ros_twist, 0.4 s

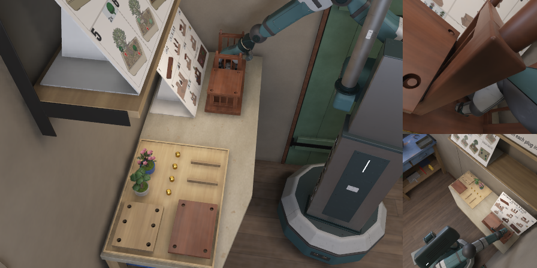R 45 664 906, 0 0 -100, 0 100 0, 46, tips 16 15 125, 21 75 125, 5 75 125. Base. Camera -1187 290 2010, 59 24 -77, 38 -93 0

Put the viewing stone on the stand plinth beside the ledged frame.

twist: {linear: {x: 0.000, y: 0.001, z: -0.011}, angular: {x: 0.00, y: 0.00, z: 0.00}}
gripper: {position: 0.031}
thumb: {thumb_x: 0.000, thumb_y: 0.000, thumb_z: 0.000}
index: {index_x: 0.000, index_y: 0.000, index_z: 0.000}
middle: {middle_x: 0.000, middle_y: 0.000, middle_z: 0.000}
cmd_vel: {linear: {x: 0.000, y: 0.000}, angular: {z: 0.000}}
